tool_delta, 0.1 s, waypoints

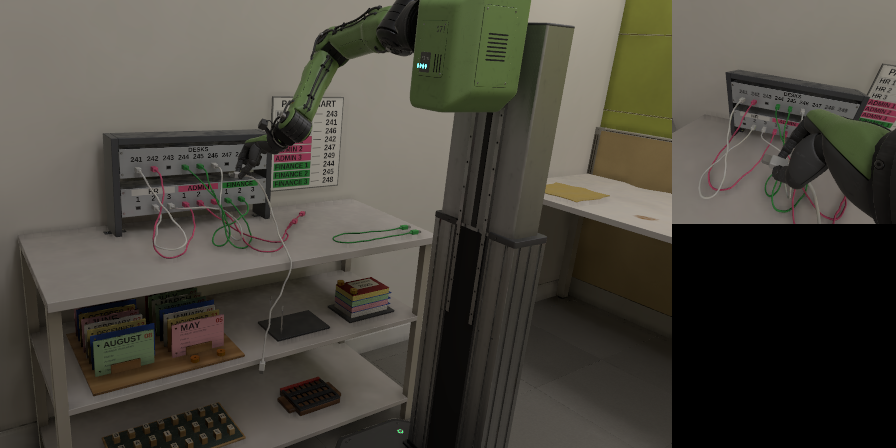R -241 356 1564, -47 88 -8, -46 -16 88, 4, tips 17 33 124, 17 58 125, 7 45 63, -10 43 56. Base. Camera 1352, 2 30 95, 100 -7 0

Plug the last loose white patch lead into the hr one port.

R500500499501500500496t501515495i502485494m500500500r500500500 B500500500
